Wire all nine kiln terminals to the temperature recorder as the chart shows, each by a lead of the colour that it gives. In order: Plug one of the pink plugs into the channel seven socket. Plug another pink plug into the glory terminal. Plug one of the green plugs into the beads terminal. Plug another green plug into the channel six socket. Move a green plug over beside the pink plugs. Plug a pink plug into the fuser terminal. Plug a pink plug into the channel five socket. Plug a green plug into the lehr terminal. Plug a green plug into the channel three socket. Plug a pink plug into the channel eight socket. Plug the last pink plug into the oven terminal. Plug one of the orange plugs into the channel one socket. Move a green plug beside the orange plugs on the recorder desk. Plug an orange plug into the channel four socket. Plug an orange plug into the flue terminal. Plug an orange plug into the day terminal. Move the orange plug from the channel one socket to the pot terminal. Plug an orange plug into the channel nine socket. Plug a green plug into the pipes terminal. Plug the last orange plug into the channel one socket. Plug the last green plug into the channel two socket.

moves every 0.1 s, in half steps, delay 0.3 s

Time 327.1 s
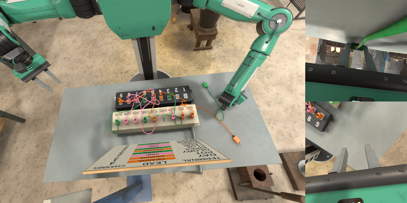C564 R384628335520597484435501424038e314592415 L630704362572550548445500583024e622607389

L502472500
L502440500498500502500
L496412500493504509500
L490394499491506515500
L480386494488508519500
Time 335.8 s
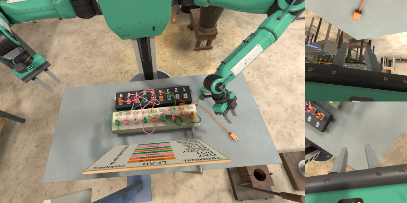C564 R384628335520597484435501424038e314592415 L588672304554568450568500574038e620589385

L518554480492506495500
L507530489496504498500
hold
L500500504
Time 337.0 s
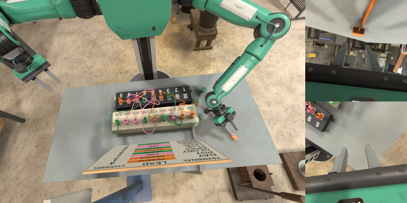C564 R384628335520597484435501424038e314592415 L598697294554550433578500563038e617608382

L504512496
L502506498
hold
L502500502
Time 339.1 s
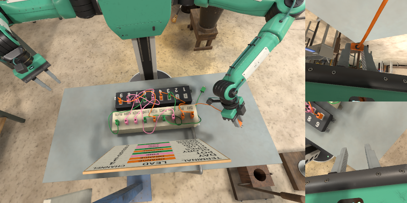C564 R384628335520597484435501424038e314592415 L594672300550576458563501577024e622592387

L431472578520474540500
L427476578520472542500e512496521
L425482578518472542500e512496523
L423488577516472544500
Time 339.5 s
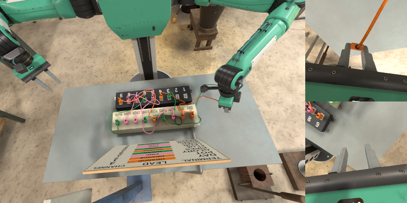C564 R384628335520597484435501424038e314592415 L578660317529594484544501590024e624588391

L421492577514472545500
L421502577510474545500
L421518577508474545500
L430546568506474543500
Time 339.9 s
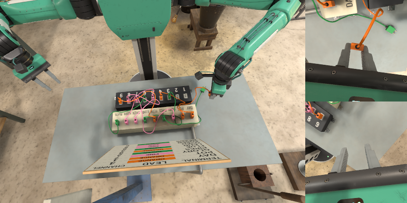C564 R384628335520597484435501424038e314593415 L561657334499600500524501597024e627588397

L441574553502476540500e515534539
L459590534501478536500
L476594518499482530500
L489584509500488520500
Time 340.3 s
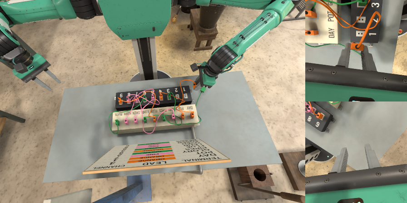C564 R384628335520597484435501424038e314593415 L545664349468595501505500600024e631594407

L498564504499494510500
L500536502
hold
hold
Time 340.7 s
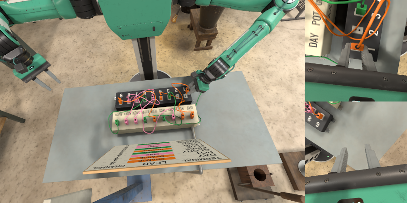C564 R384628335520597484435501424038e314592415 L540683353450587497493500600024e633602411

hold
L500506504
L498514504502498500500
L498512502
L500506500
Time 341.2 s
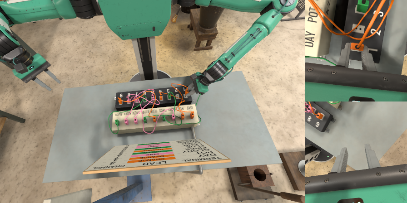C564 R384628335520597484435501424038e314592415 L540686353450587496493500600024e632604411

L502508502
L502512502
L500516502
L500522502
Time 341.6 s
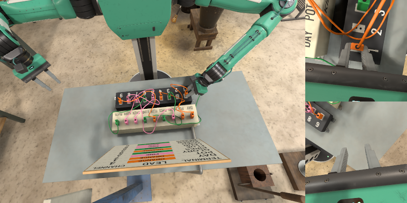C564 R384628335520597484435501424038e314592415 L540689353450587497492499600024e632605410

L500524502
L500524502e495504488
L500520502
L500516504
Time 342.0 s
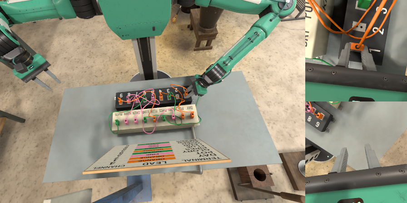C564 R384628335520597484435501424038e314592415 L540691353450586496492500600024e632606410

L500508504
L500498504
L500496504
hold
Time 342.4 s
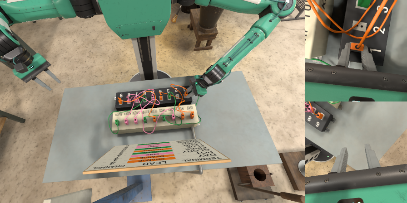C564 R384628336520597484435501424038e314592414 L540693353449586496492500600024e631606409

hold
hold
L500496502500500500514
hold
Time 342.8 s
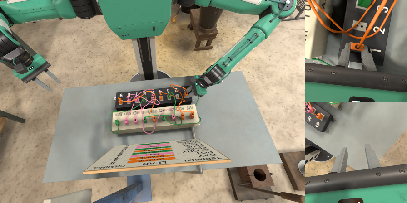C564 R384628335520597484435501424038e314592415 L540693353450587496492500600024e631606409

hold
hold
L504496502
L512476503500498498500
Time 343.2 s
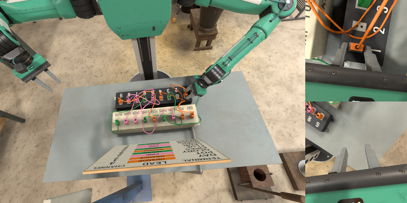C564 R384628335520597484435501424038e314592415 L540692353450587496492500600038e631606409

L522454502501494494500
L530444503504484482500
L534444503507474468500
L532448501507468463500
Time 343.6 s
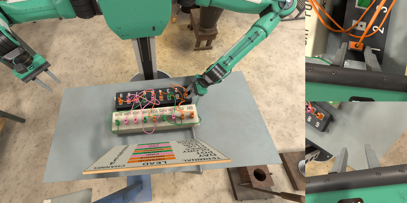C564 R384628335520597484435501424038e314592415 L541690353451587496491500600038e632604411

L530452499510466461507
L530456499514466461500e488472455
L530460501516466461500
L532466501519466464500
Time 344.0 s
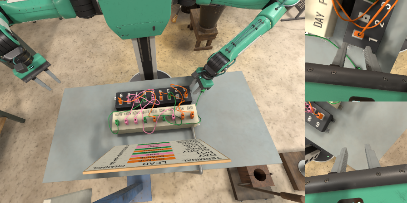C564 R384628335520597484435501424038e314592415 L548678353470595493474499597038e633599413

L536472501521466466500
L542482500523466466500
L544494500525466468500
L540506500529466470500
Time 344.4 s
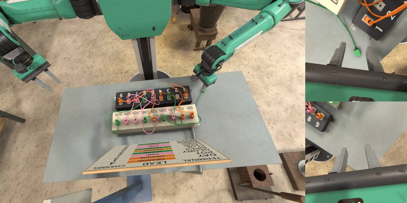C564 R384628335520597484435501424038e314592415 L555669353500600500449499586045e630594403

L534518501531466471500
L526526506531466473500
L519532512530468477500
L513534515532468479500e468518453
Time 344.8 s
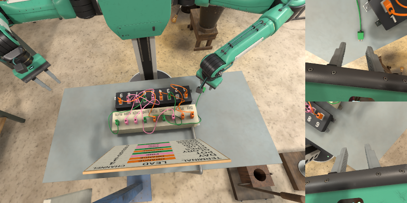C564 R384628335520597484435501424038e314592415 L564668352521595522428499570045e625592393

Re500496498 L508536521536466481500
L506536523536466483500
L504540526535466485500
L501546530537468489500
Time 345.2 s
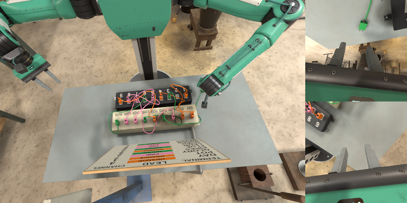C564 R384628335520597484435501424038e314593415 L568675354528581551413500549045e618596382

L501548532535470491500
L501550532523480494500
L503546528510490497500
L503528516504496500500
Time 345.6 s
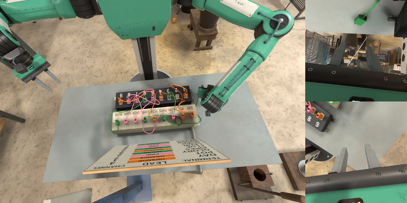C564 R384628335520597484435501424038e314592415 L569684360519559578403500524045e613604376

hold
L500498502
L500498502
L502502504
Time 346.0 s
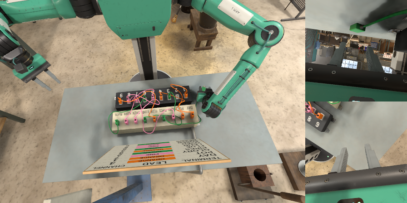C564 R384628335520597484435501424038e314592415 L569693365512549586401500514045e611612375

L503514510498502500500
L506528519498504500500
L506534523
L506534521
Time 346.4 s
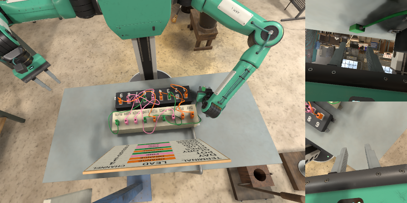C564 R384628335520597484435501424038e314592415 L569693365512549586401500514045e611612376

L505530516498500500500
L503522512
L501512510
L499506506
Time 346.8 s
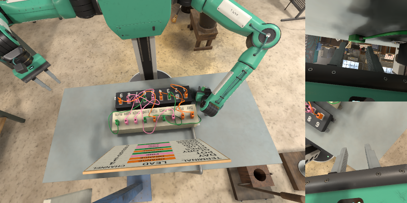C564 R384628335520597484435501424038e314592415 L570700369514550586401500516045e611615377

hold
hold
L502500502500500500460
L502500502500500500460
